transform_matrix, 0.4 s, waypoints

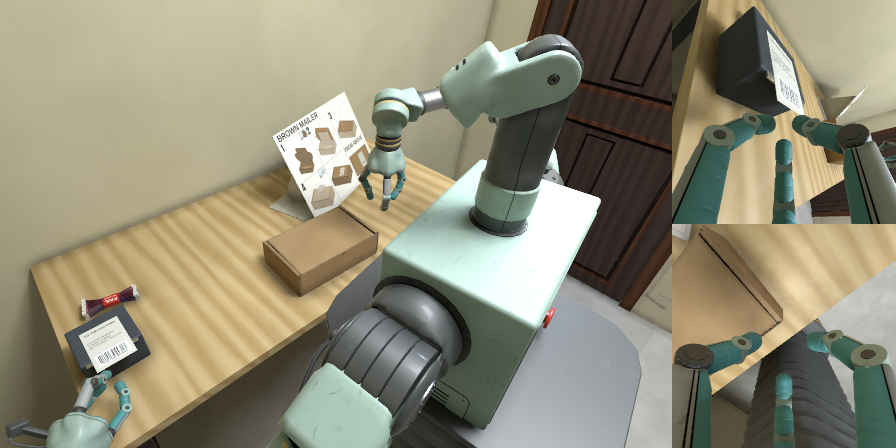R 373 -311 189, 0 0 -100, -98 -18 0, 50, tips 0 -33 147, 29 17 147, -28 16 146. L 510 383 73, 69 -70 -21, 15 -15 98, 20, tips 0 18 147, 15 -9 147, -16 -9 147. Base. Camera -64 429 773, 49 -61 -62, -78 -63 1
right matrix: 0.177 -0.984 -0.004 0.373 -0.984 -0.177 -0.003 -0.311 0.002 0.005 -1.000 0.189; gripper: 0.050; thumb: 0.000 -0.033 0.147; index: 0.029 0.017 0.147; middle: -0.028 0.016 0.146
left matrix: 0.713 0.147 0.686 0.510 0.701 -0.151 -0.697 0.383 0.001 0.978 -0.211 0.073; gripper: 0.020; thumb: 0.000 0.018 0.147; index: 0.015 -0.009 0.147; middle: -0.016 -0.009 0.147
base: 0.000 0.000 0.000

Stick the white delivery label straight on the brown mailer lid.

right matrix: 0.177 -0.984 -0.004 0.374 -0.984 -0.177 -0.002 -0.312 0.001 0.004 -1.000 0.189; gripper: 0.049; index: 0.028 0.016 0.146
left matrix: 0.719 0.147 0.679 0.543 0.695 -0.152 -0.703 0.350 0.000 0.977 -0.211 0.072; middle: -0.015 -0.009 0.147
